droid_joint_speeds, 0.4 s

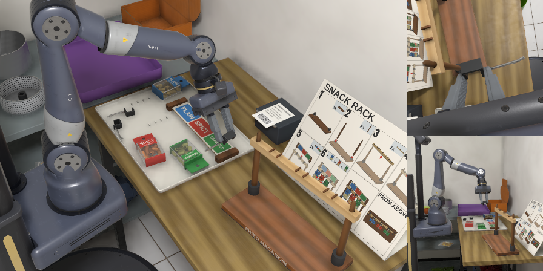R joints 26 11 97 -28 63 -104, 371 -259 257, -2 -46 -89, -100 3 1, 30. Torso joints 451. Base. Camera -328 -943 1121, 50 55 -67, 74 -68 0

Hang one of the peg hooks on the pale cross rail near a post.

[-0.06, 0.25, -0.17, -0.78, -0.07, 0.57, 0.78, 0.000, 0.000, 0.000, 0.000]
